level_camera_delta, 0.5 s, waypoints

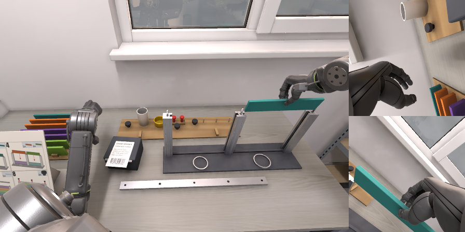R 355 321 441, 3 99 14, -2 -14 99, 4, tips 13 26 104, 20 43 105, 5 43 104, -9 36 47, -18 35 42. L -355 451 516, -76 52 39, -45 1 -89, 18, tips 12 -24 105, 20 -55 105, 6 -54 105, -9 -34 56, -18 -33 50. Base. Head 32 41. Camera 604, 0 66 75, 100 0 0

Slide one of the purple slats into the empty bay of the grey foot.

R500500500500500500496t501514495i498494497m499490494r500500500l500500500 L443563477495445481500t500500500m500499500l500500500 B500500500
